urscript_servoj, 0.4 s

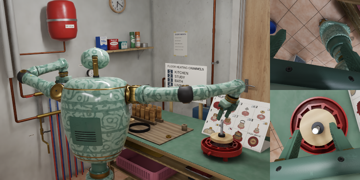R joints 81 121 -79 62 -99 119 -141, 111 -727 226, 31 28 -91, 69 -72 1, 56. L joints 156 73 -132 117 153 -122 81, 361 376 295, 0 0 -100, 0 -100 0, 110. Torso joints 382. Base. Camera -1390 -565 714, 95 22 -21, 22 -98 -3
servoj([1.4087, 2.1101, -1.3783, 1.0750, -1.7307, 2.0752, -2.4550]) # right
rq_move(124) # right
servoj([2.7214, 1.2707, -2.3068, 2.0345, 2.6788, -2.1281, 1.4158]) # left
rq_move(0) # left
set_torso([0.382])
set_base([0.000, 0.000, 0.0000])

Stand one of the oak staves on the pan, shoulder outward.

servoj([1.4712, 2.1720, -1.3355, 1.2872, -1.7388, 2.0073, -2.1362]) # right
rq_move(198) # right
set_base([0.000, 0.000, 0.0002])
